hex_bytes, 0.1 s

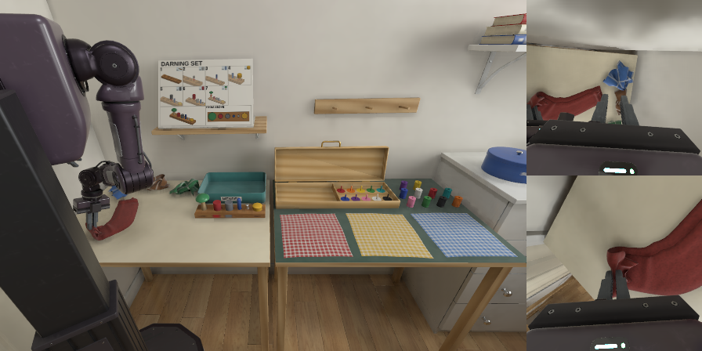R -703 631 757, -19 95 -25, 58 31 75, 6. L -802 423 926, 2 87 50, 2 -50 87, 22. Base. Camera 1482, -1 48 88, 100 2 0

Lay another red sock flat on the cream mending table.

8038417ED8D67EE7ECFFF800800800800800800CD5800800800
